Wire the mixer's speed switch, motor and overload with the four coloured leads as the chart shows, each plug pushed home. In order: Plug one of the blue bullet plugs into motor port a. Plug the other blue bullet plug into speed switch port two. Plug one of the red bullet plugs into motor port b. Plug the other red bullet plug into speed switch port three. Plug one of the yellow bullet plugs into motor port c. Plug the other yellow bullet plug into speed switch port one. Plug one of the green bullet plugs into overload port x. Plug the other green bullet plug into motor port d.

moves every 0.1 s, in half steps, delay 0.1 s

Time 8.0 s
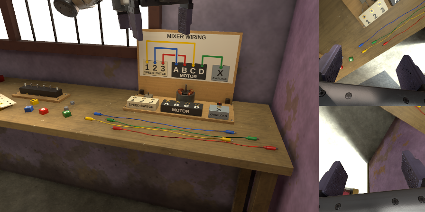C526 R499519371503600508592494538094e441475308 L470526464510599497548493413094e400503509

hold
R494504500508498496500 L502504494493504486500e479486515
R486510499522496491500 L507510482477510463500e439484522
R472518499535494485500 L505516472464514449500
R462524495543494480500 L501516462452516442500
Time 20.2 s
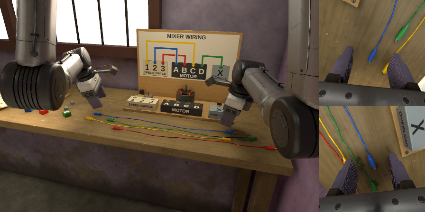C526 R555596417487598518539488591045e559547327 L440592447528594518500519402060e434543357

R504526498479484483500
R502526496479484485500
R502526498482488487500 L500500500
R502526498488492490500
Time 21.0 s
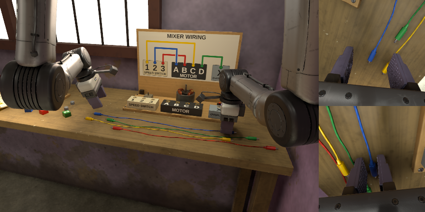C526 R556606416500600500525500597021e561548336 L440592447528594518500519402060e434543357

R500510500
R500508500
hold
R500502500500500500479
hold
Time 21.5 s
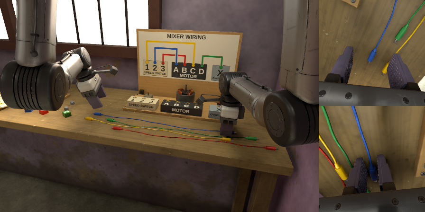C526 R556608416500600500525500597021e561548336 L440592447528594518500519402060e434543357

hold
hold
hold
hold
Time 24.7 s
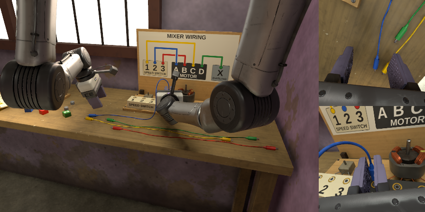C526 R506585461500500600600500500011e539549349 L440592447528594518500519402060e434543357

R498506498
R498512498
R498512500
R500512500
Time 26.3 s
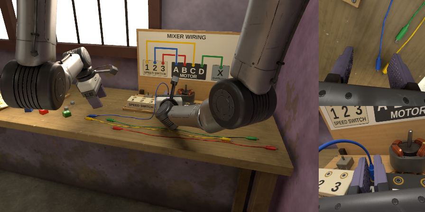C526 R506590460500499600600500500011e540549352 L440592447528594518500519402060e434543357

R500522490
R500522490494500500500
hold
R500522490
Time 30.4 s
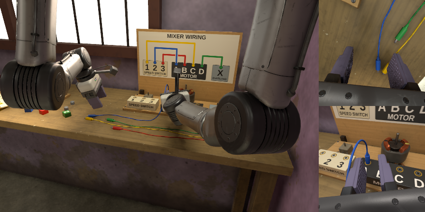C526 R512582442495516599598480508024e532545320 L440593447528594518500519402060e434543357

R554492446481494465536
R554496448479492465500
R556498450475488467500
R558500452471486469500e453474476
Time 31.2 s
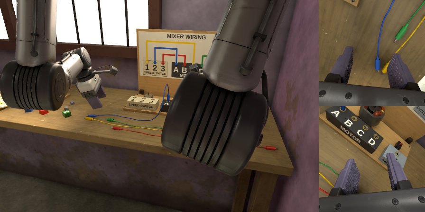C526 R537581420495554584574446540058e513535306 L439593446525595517502517401054e435543357

R564510454461484481500e522508501 L488522494485488521500
R564510454463484483500 L490526494485488521500
R564512456467482485500 L492528494485490519500
R564514456468480487500 L494528494485490517500
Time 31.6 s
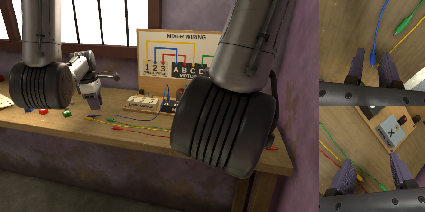C526 R551583409495576565560450563060e522537305 L436598444509599507508506401019e438544361

R564516456470478487500 L496528498489492514500
R566518458475478485500 L498526500494496508500
R564520458477478483500 L500522498
R560524460477480481500 L500518500
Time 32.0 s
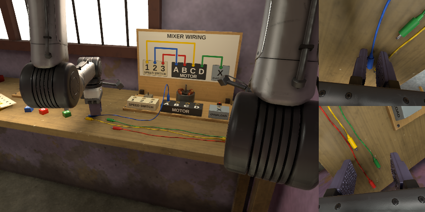C526 R565587400495589546543460581060e537539303 L435604444500600500513500401018e440545363

R553528466477482481500e558500492 L500516500
R541528475479484481500e546502496 L498512500
R525528483483486481500 L500508500500500500481
R510520490488490488500 L498506500
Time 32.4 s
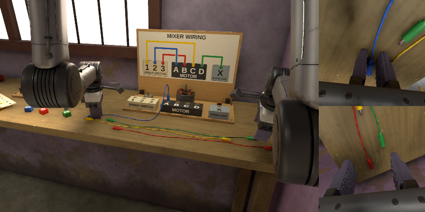C526 R576593393503595531526469592060e547540302 L436607444500600500513500401018e440545364

hold
hold
hold
R500500500
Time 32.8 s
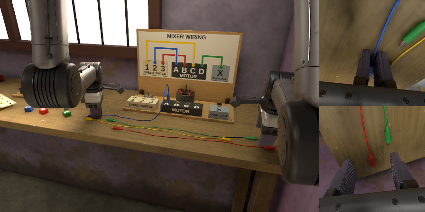C526 R576594392506596528522472593060e548540303 L435608444500600500513500401011e440545364

hold
hold
L500484504516504503500
L504464508534510503500
L516442513548516496500
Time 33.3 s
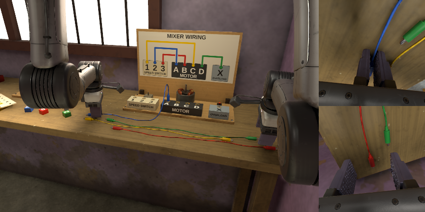C526 R576594392506596528522472593060e548540303 L436604445499599512509512401011e440544359

L529426519556522488500e477470429
L541422522557520478500
L553426520555516468500
L565432520554508458500
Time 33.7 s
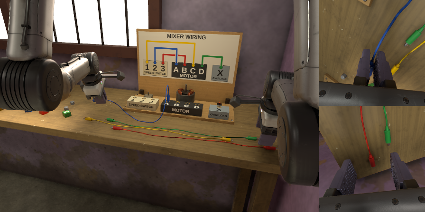C526 R576594392506596528522472593060e548540303 L444588449517585550501551414011e435537345

L573436521550502452500
L579444523542494448500
L583450527536486445500
L587460533530480443500
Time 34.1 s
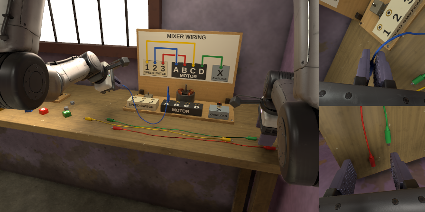C526 R576594392506596528522472593060e548540303 L461575454540553575528571435011e433534340

L587474539524478441500
L578494543516476441500
L564514542506474440500
L545530536498476438500e406532599
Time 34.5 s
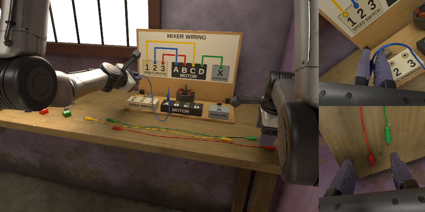C526 R576594392506596528522472593060e548540303 L478573463542523588568556453011e431539349

L523540525494480438500e381524622
L503542516492484438500e404512617
L500536508492490438500e441506594
L502526502498494448500e469506569
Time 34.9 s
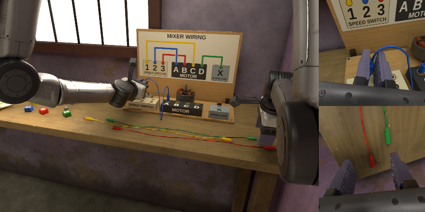C526 R576594392506596528522472593060e548540303 L481582467538509592591515461011e410543373

L500518500503494464500e488504548
L500510502505496482500e499502526
hold
hold
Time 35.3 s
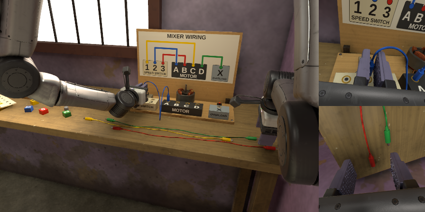C526 R576594392506596528522472593060e548540303 L481584467537500593593500463011e409543380

hold
L500502498
L500506498
L500510498
L502510500
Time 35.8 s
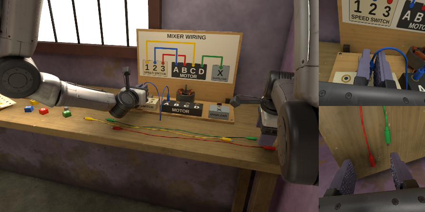C526 R576594392506596528522472593060e548540303 L481585467537500593593500463011e409544380

L500510500
L500510498
L500508498
hold
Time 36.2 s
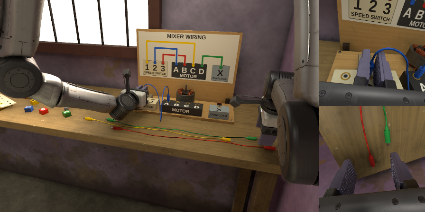C526 R576594392506596528522472593060e548540303 L482587467537499593593501463011e410544381

L498506498498500500500
hold
L500508498
L498512498
L498516496496500502500
L498522494
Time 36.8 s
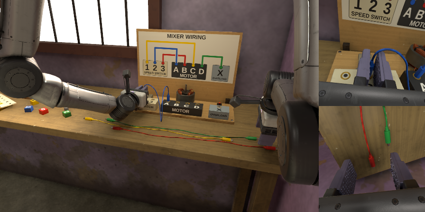C526 R576594392506596528522472593060e548540303 L481587467537499593593500463011e410544381

L496524494
L496522492494500502500
L496522492
hold
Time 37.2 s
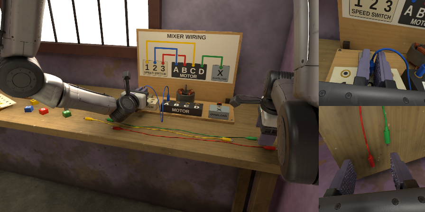C526 R576594393506596528522472593060e548540303 L481589467536499593593500464011e410544382

L496520492
hold
hold
R508500500490500502461 L498512494496502502500
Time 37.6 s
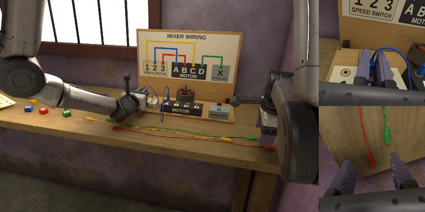C526 R576594393506596528522472593060e548540303 L481589467536499593593500464011e410544382

R516504503482498503500 L500506496498502502500
R518510505480498503500 L500502500
R516518501478498505500 L500500500500500500500
R512522500478498505500 L500498500
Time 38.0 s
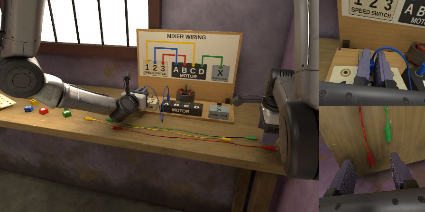C526 R579596393504599516522484596057e553543310 L481589467537500593593500463011e410544382

R508526502480498505500
R502528500484498503500
R500528498488500502500
R500526498
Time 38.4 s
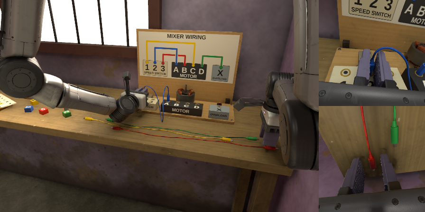C526 R581602393500600502520498598022e555545316 L481589467537500593593500463011e410544382

R502522500498500500500
R500518500
R500516500
R500512500
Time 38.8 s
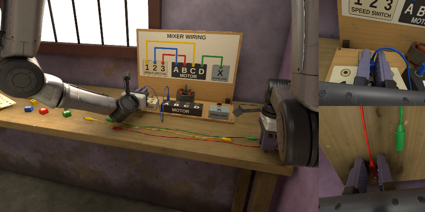C526 R581606393500600500521500598021e555545317 L481589467537500593593500463011e410544382

R500508500
hold
R500502500500500500480
hold
hold
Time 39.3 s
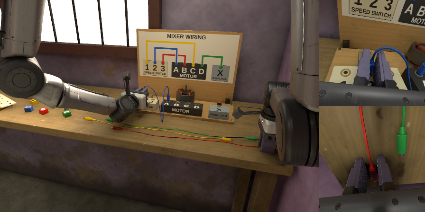C526 R581608393500600500521500598021e555545317 L481589467537500593593500463011e410544382

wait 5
L500500500
hold
hold
hold
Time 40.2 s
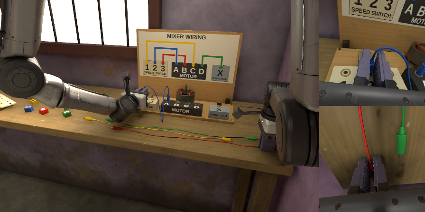C526 R581608393500600500521500598011e555545317 L481589467537500593593500463011e410544382

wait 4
R496482504506506504500 L500500500500500500513
R488462510512510508500
R471444521516516509500
R455432532520520509500
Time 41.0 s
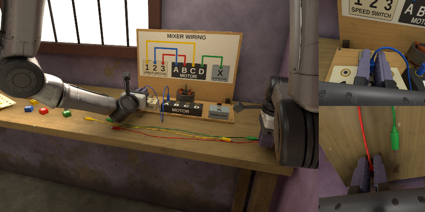C526 R578600396496600508528494596011e551545316 L481589467537499593593500463011e410544382

R444434542524524507500
R438442548528526503500 L500500498
R434450556534526499500 L496496490498504504500
R432456558538526497500e416488497 L493488480498510510500
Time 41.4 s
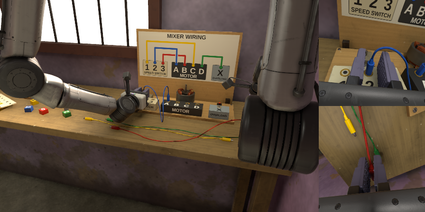C526 R565587406497596529545475586011e535545317 L482589466538500593593501462024e409544382

R432458558546522502500 L489482468497518516500
R432460560552518506500 L488480458499526520500
R430464563558514514500 L486476447499532526500
R427466567559512520500e465482485 L484474441499536532500
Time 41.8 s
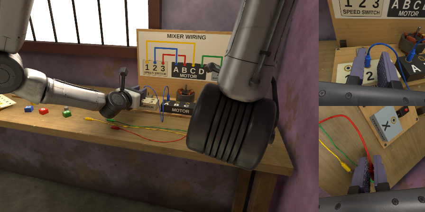C526 R550578419499578563559450563011e519540315 L479584457553509584583514446024e397538378

R428470565559512528500e484490489 L484478439497540536500
R430472565557512534500 L484482439493540540500
R434478564549514538500 L482486439487536540500
R438482562541514542500 L482492435481534539536e530478379
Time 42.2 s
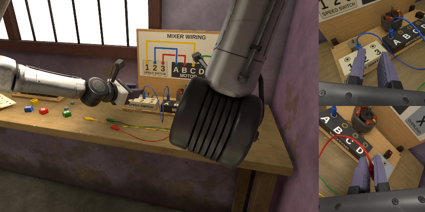C526 R534572434492545589577446534011e517539314 L475580444569531565557530424024e387529366

R440490564534514543500 L480500433476530541500e561484374
R439498572532516543500 L474510433474522545500e568486390
R443508572526516543500 L470520435472516551500e565488414
R452520564519516541500 L470530437472512553500e562492438
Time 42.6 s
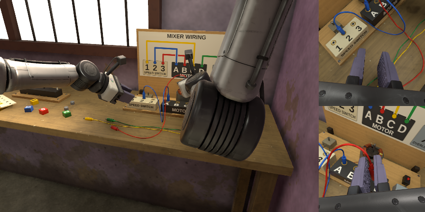C526 R521571449493519598594469513011e523544324 L469581429563565543532530410033e401526343

R468534553515514535500 L474538447476512553500
R483544539513512530500 L479544459478514551500
R495546524511512524500 L489542474480516545500
R500542512511510520500 L495536486485518537500
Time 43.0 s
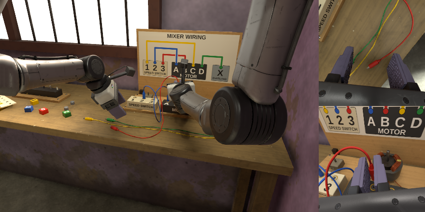C526 R516580458500508600600492501011e539549338 L464590420536590526512523403060e411527338

R498532504511508514500 L496522494491514524500
R500522500512508508500
R500512498508506506500
R500504498 L500500498498500500500
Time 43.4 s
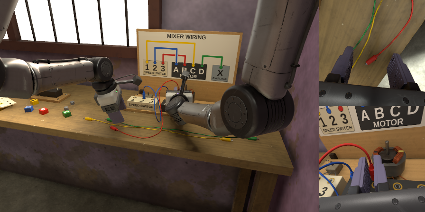C526 R516585458505500600600500495011e544549345 L464593419528594520504520402060e413530340

R500500500500500500500
hold
hold
hold
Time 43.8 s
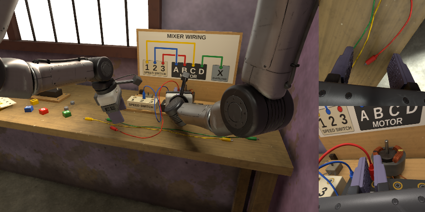C526 R516585458505500600600500495011e544549345 L464593419528594519504519402060e413530340

R500506500
R500510500
R500510500
R500512500
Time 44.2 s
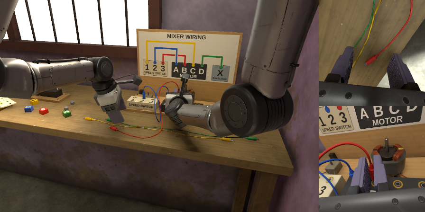C526 R516587458505500600600500495011e544549346 L464593419528594519504519402060e413530340

R500512500
R500510500
R500508498
hold
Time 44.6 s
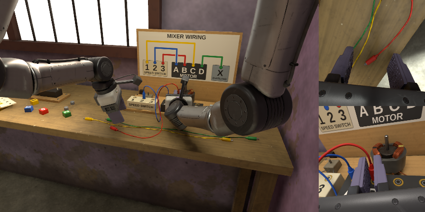C526 R516588458505500600600500495011e544549347 L464593419528594519504519402060e413530340

hold
R500508498
R500512498
R500516496496500500500
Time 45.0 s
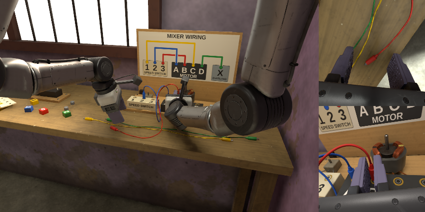C526 R516588458505499600600500495011e544549347 L464593419528594519504519402060e413530340

R500520494
R500524492
R500524492494498500500
R500522492
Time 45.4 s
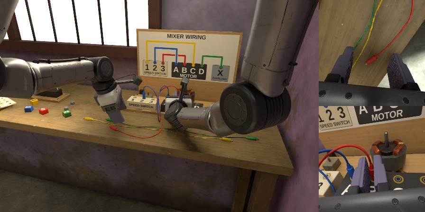C526 R516590458505499600600500495011e544549348 L464593419528594519504519402060e413530340

hold
hold
hold
R500514494494500500500
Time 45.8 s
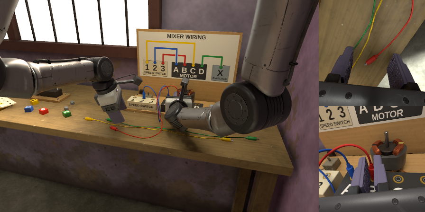C526 R516590458505499600600500495011e545549348 L464593419528594519504519402060e413530340

R500508496496500500500
R500502498498500500500
R500498500
hold
R500498500500500500500
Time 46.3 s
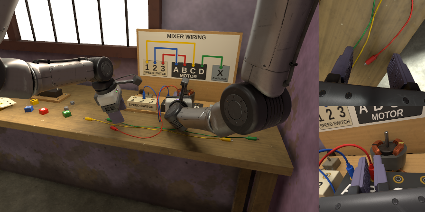C526 R516590458505500600600500495011e544549348 L464593419528594519504519402060e413530340

hold
hold
R500498500500500500514
hold
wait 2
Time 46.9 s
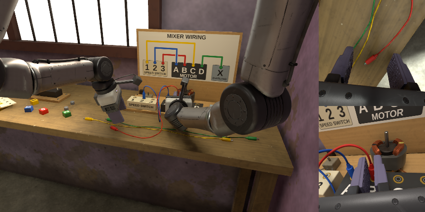C526 R516589458505500600600500495020e544549348 L464592419528594519504519402060e413530340

hold
hold
R500498494498498498500
R499492484496496496500
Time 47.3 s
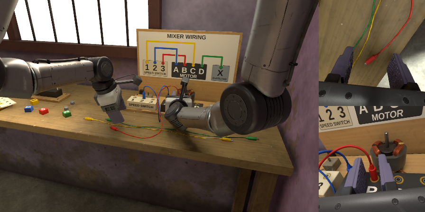C526 R516589458504501600600499496025e545549347 L464592419528594519504519402060e413530340

R499486468492492492500 L500500500
R498480454487488485500
R502476444485484481500 L498504498500508504461
R506472438485482477500 L492510496498524512500
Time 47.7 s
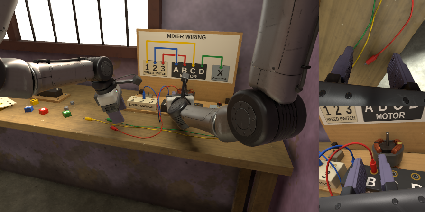C526 R516585448496509599599490505025e545549333 L464593419527594519502519402060e412530341

R516472437481478475500 L488516498495534518500
R522476437477476475500 L488520500493538520500
R530484437475474477500e425470423 L490522498493538520500e472516551
R536492439471474477500e440472444 L490522498495538522500e476516549
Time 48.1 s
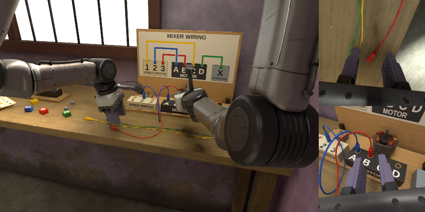C526 R521580434482528594593474525025e533543313 L461597418517598508472513405031e406533350

R546498442467476477536e459478460 L494522500495538520500
R550504442463476477500 L496522500493536520500
R552508442461476477500 L496522498493532518500
R554512444459478476500 L498524500495526514500
